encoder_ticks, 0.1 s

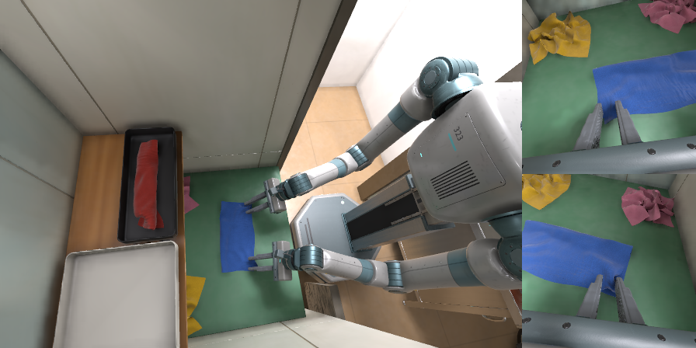R joints 5 -2 -22 104 -13 -69 19, 613 -76 822, 66 5 -75, 7 -100 0, 26. L joints 5 4 -16 105 -3 -67 12, 626 144 821, 66 -7 -74, -11 -99 0, 26. Torso joints 848. Base. Camera 723 210 1850, -16 -38 -91, -98 14 12
2101,2028,1795,3227,1902,1267,2261,26,2103,2094,1863,3242,2018,1285,2182,26,848,0,0,2048

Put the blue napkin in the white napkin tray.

2099,2031,1798,3231,1907,1266,2259,26,2104,2098,1865,3243,2023,1283,2180,26,848,0,0,2048
